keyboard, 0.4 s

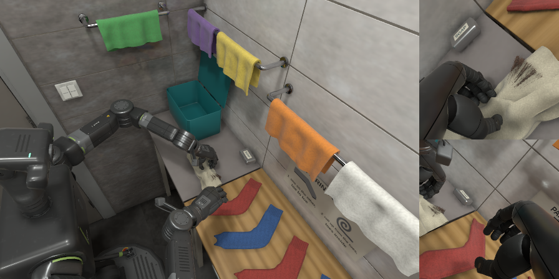R 9 774 424, 26 91 33, 56 -42 71, 35, tips 15 22 124, 21 72 125, 4 72 125, -13 73 122, -28 75 109. L -12 891 666, -7 100 1, -95 -7 -32, 26, tips 15 -26 124, 21 -67 126, 4 -67 125, -12 -68 121, -28 -70 109. Base. Camera 1755, 0 73 69, 100 0 0

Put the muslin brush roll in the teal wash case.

L> x21 thumb 1 -17 -5 index -1 12 -2 middle 0 5 -2 ring 0 7 0 little 0 7 0
